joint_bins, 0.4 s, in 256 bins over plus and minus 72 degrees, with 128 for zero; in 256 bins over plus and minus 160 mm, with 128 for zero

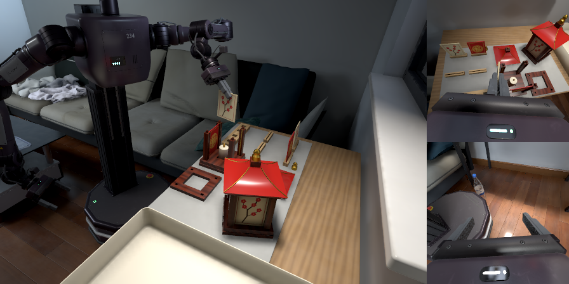R joints -43 48 -29 61 3 53 -166, 103 -364 523, 58 58 -57, 71 -71 0, 110. L joints 101 55 -90 123 -78 -35 -21, 553 199 1015, 74 6 -67, 8 -100 0, 2. Torso joints 663. Base. Camera 1162 -515 1338, -60 63 -50, 70 71 5

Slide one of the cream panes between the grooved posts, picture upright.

128 128 128 128 128 128 128 255 156 93 98 112 122 142 170 0 129 128 128 128
